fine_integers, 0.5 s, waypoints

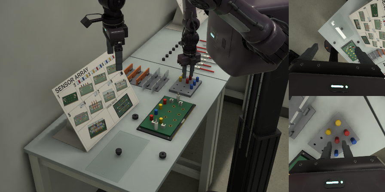R 23 -478 916, 0 1 -100, -99 -13 0, 30. L 512 -13 1336, 0 0 -100, 0 -100 0, 110. Base. Camera 764 1111 1967, -25 -79 -56, -95 30 0
2282,-47844,91588,-23542,20723,43,3049,51157,-1299,133602,-31396,9,34,11000,0,0,0

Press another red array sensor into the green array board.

2220,-47819,90569,-23538,20793,21,3049,51196,-1174,133593,-31397,6,46,11000,4,1,-1
